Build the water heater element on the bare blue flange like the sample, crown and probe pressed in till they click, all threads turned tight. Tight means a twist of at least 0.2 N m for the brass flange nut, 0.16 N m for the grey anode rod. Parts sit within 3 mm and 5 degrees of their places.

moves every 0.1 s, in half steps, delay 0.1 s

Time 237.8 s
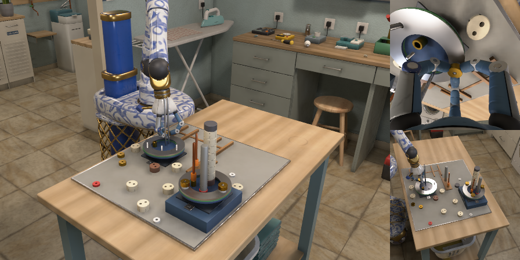C526 R474660561510598486555507583019t500482632i515509631m486508632e463541629

R500498503500546500500i478487482m521488482
R500498503500544500500
R500498503501544498500
R502498501501546498500
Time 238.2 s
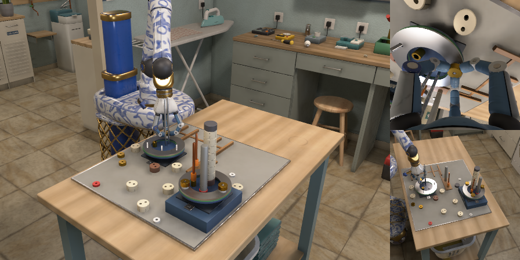C526 R474660561505598483579506561018t500482632i515509631m485508632e465541630

R502498501500546500500
R500498503500546500500e523502506
R500498503500544500500
R500498503500544500500
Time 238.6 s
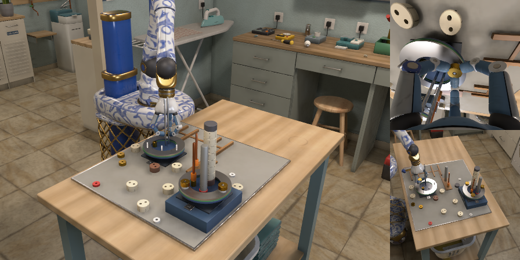C526 R474660561500598482595506531018t500482632i515509631m485508632e469542631

R500498503500542500500
R502498501500528500500i480486483m522489481
hold
hold
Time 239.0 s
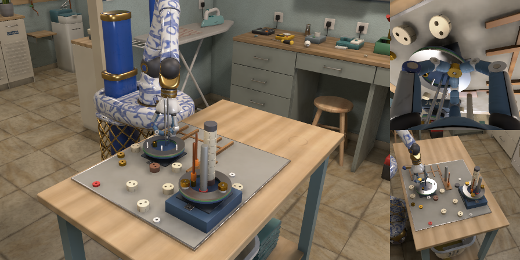C526 R474660560495598483600506507018t500482632i515509631m485508632e472542631

R500498503500494500500t500514491i484489488m517491487
R502498501500486500500t500505497i494496496m507497496
R502498501501476498500t500499500i500500501m501500500
R500498500501464498500t500499500i501500500m499501500
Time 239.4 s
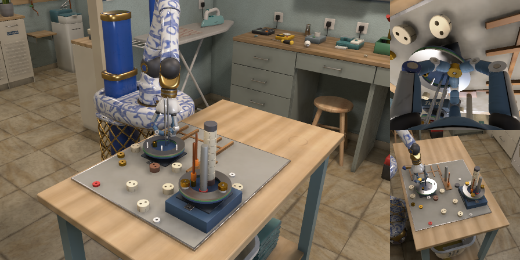C526 R474660560496598483599506514019t500481633i515509632m485507632e471542631

R500500500500442500500t500498500i501500500
R500500500500424500500t500498499i501500499m499501499
R499500502500414500500t500498499i502501499m498502499
R500500500498412499500
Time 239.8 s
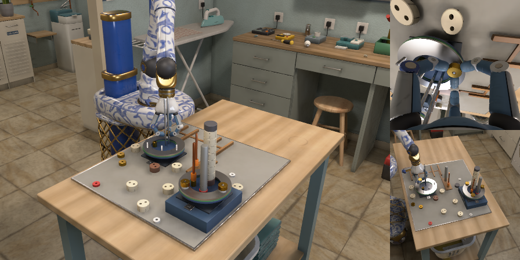C526 R474659561504598483582506557024t500478633i517511632m483509632e465541629

R500498500500412497500t500499500m499501500
R500498500501418498500m499501500
R500500500500448500500i501500501m499501501
R500500500
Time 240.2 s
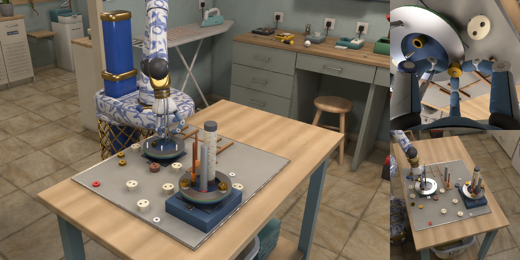C526 R474659561513598489535506594027t500477632i518511631m482510632e461542627

hold
hold
Rt500503500i498499500m502499500
Rt500505500i496498500m504498500
Rt500505500m504498500
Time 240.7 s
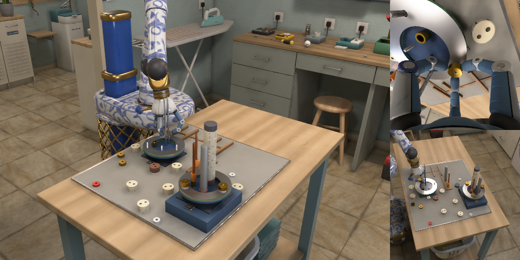C526 R474659561514598489532506595026t500479632i518511632m482510633e461542627

Rt500504500i501500500m504498500
Rt500502499i496497498m504498498
Rt500508494i487492491m512493491
R500500500500502500500t500512491i482489486m516490486
R500500500500518500500i483490487m515491488
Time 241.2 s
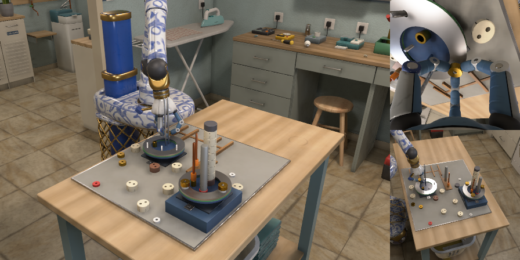C526 R474659561514598489532506595020t500482632i516510632m486509632e461542627

R500498500500536500500t500511493i484490489
R500498500500544500500
R500498500500544500500
R500498500500544500500
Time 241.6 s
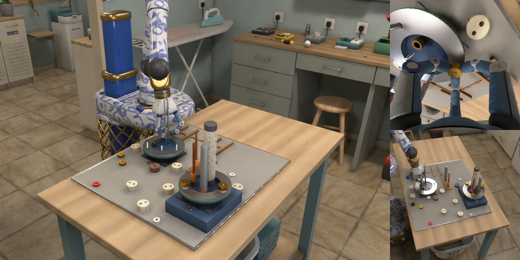C526 R474660561511598486552506585018t500482632i515509631m486509631e462542628

R500498500500544500500
R500498500500544500500
R500498500500544500500
R500498500500546500500
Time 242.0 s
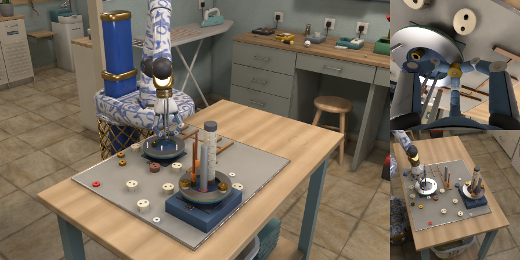C526 R474660561506598483579506560018t500482632i515509632m486509631e465541630

R502498501500546500500e522502508
R502498501500544500500
R500498503500544500500
R499498502500544500500t500513491i483489487m516490487
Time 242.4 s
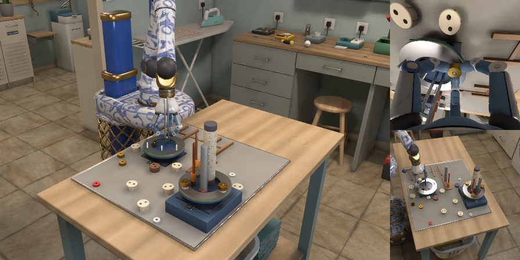C526 R474660560500598482595506530018t500482632i515509632m486508631e469542631

R500498500500540500500t500515490i481488485m518488485
R502498501499526502500t500516488i480487482m520487482
Rt500515489i481488484m518488484
Rt500513491i485490488m515490488
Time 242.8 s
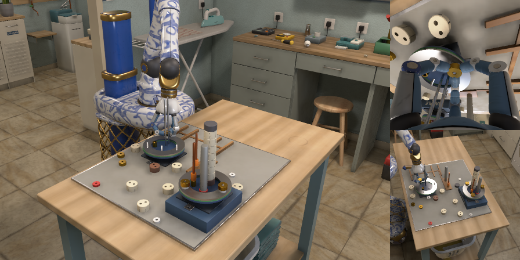C526 R474660560495598483600506507018t500482632i515509631m486508631e472542631

Rt500514490i483489487m517489486
Rt500512492i486491490m514491489
R499498502500494500500t500504498i495497497m505497497
R500498503500486500500t500499500i500500501m500501500
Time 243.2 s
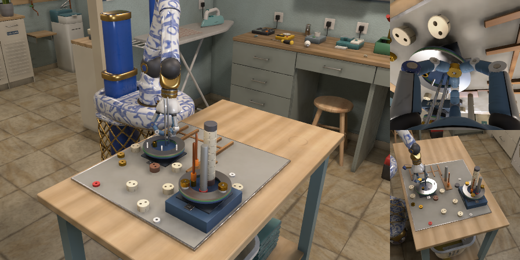C526 R474660560496598483599506508019t500481632i515509632m486508632e472542631

R500498503500476500500t500499500i501500500m499501500
R499498502501464498500t500498499i501500499m499501499
R500500500501442498500t500498499i502500499m499501499
R500500500500424500500i502500499m499501499
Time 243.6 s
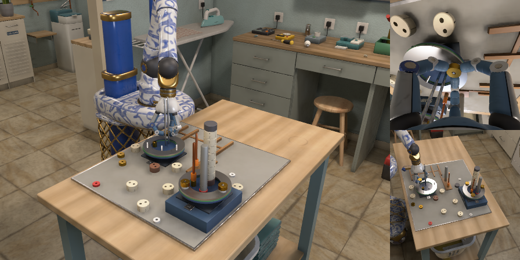C526 R474659561501598483593506536024t500478632i516510632m484509632e468542630

R500500500500416500500
R500500500500414500500
R498498499500412500500m499501500
R498498499500416497500t500500501i501501501m498501501
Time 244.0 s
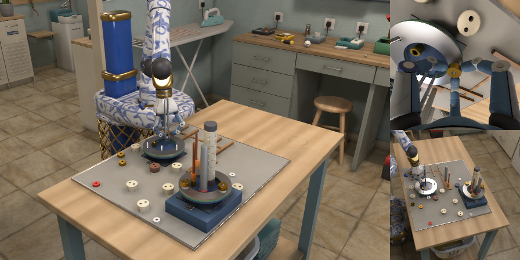C526 R474659561510598486552506585026t500478632i518510631m483510631e462542628

R500500500500448497500
R500500500500482500500
hold
hold
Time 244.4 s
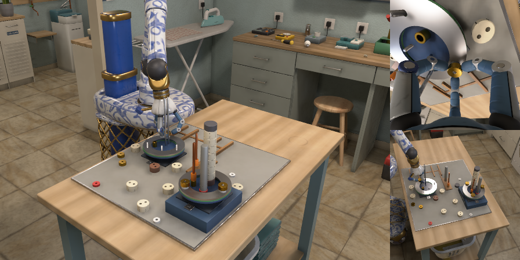C526 R474659561514598489531506595028t500478633i518511632m481511632e460542627

Rt500503500i498499500m502499500
Rt500506500i497498500m504498500
hold
Rt500499499i501500500m504498500
Rt500500499i500499500m500499500
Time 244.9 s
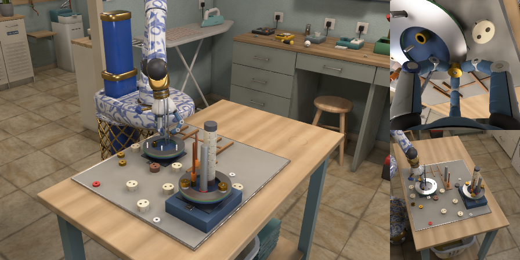C526 R474659561514598489532506595023t500479633i518510633m485509633e460542627

Rt500507495i490494494m508495494
Rt500515491i482490487m516491487
Rt500514492
R500498500500504500500m515492489
R502498501500518500500i485490489
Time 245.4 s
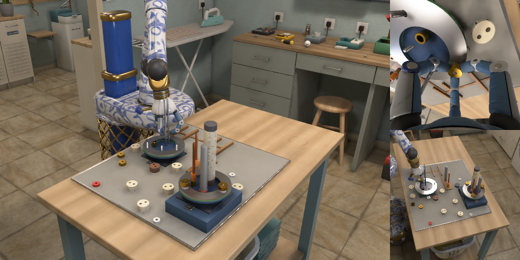C526 R474660561514598489533506594019t500482632i516510631m486508631e461542627

R502498501500536500500
R502498501500544500500t500513492i483490488m515492488
R500498503500544500500t500515490i481489485m517490486
R500498503500544500500t500516489i479488483m519489484
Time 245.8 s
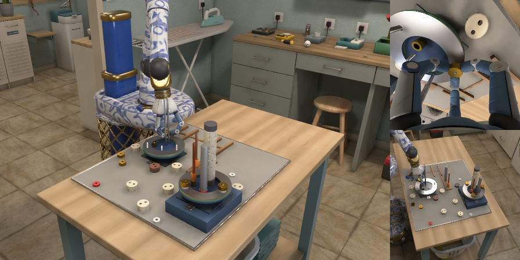C526 R474660561510598486555506583019t500482632i516509631m486508631e462542628

R500498503500544500500t500517488i479487482m520489482
R502498501500546500500
R502498501500546500500i479487483
R500498503500544500500e520500507
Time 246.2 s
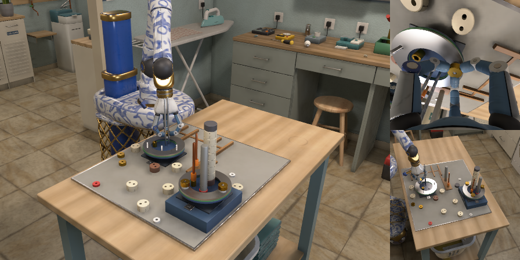C526 R474660560504598483582506557019t500482632i516509631m486507631e465541630

R500498503500544500500
R500498503500546500500
R500498503500546500500
R500498503500544500500
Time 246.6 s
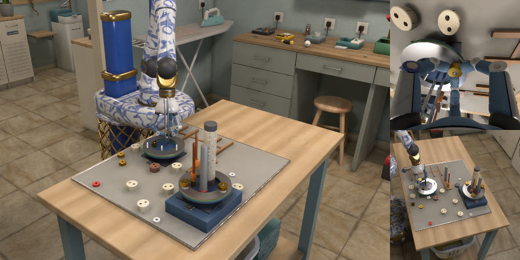C526 R474660560499598482596506526018t500482632i515509631m486507631e469542631

R500498503500542500500
R502498504500526500500
hold
hold
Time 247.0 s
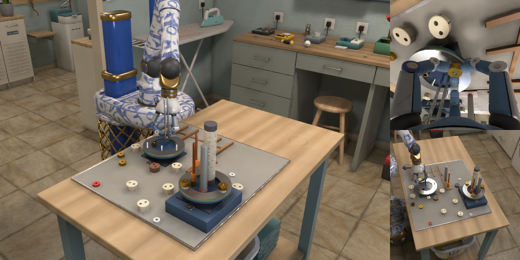C526 R474660560495598482600506507018t500482632i515509631m486507631e471542631

R500500500
hold
hold
hold
R502498501500494500500t500515490i483488486m519491485
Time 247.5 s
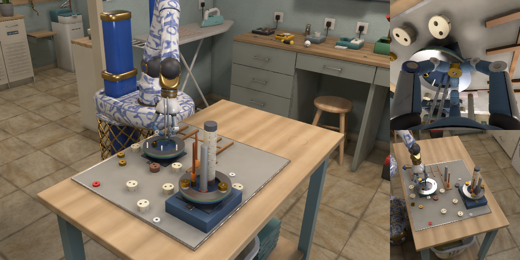C526 R474660560495598483600506507018t500482632i515509631m486507631e472542630

R502498504500488500500t500507496i492495495m509496495
R502498504501478498500t500499500i499500500m501500500
R502498501501464498500t500499500i501500500m500501500
R502498501500442500500t500499500i502500500m499502500
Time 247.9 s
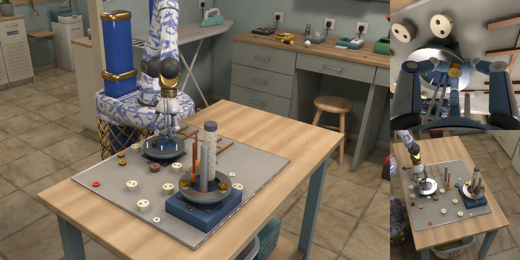C526 R474659561498598483598506520021t500480633i515510632m484507632e469542630

R502500501500422500500t500498499i502500499m499502499
R499500502500414500500i502501499
R500500500500412500500i501501500m499501499
R500498500500412500500
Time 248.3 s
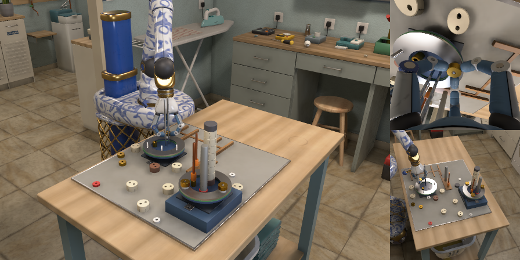C526 R474660561506598483577506563025t500478632i518510631m483509632e465541629

R500498500500418497500
R500500500500450497500m499501500
R500500500500482500500i501500501m498501501
R500500500t500500501
